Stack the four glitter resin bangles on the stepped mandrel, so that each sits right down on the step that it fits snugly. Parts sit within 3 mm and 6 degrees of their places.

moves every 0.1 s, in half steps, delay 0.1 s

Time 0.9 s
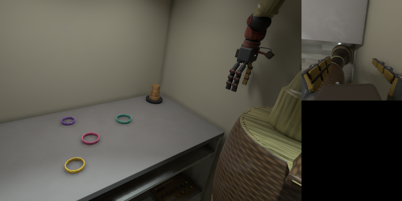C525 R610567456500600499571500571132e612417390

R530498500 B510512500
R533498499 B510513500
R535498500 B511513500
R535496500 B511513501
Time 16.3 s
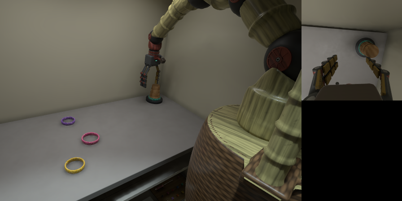C525 R513603533500600501572499570099e550478452

R443508400
R443512398498500499500
R443514398
R442518397
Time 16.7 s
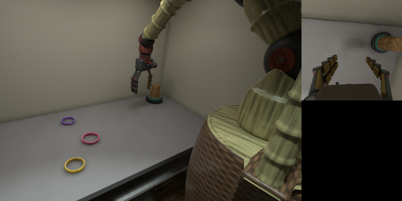C525 R501606513500600501572499570099e543470443

R443518400
R443520400
R444522402
R445524400
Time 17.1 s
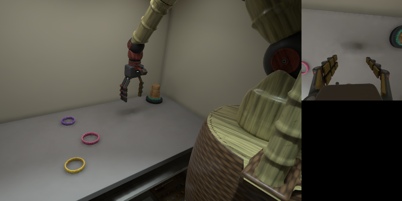C525 R489611493500600501572499570099e535466434

R445526400
R444526402
R446528403
R447526404
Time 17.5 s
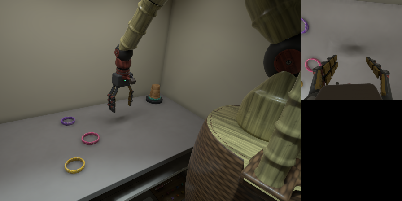C525 R477617473501600501572499570099e527466425

R447528404
R447528404
R447530404
R447530406
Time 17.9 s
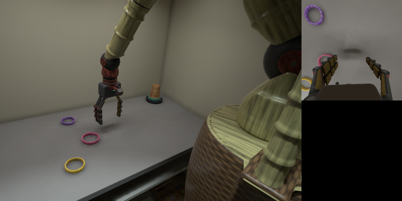C525 R466623453501600501572499570099e518469415

R448528406
R451526412
R458520426
R473514447497498501500
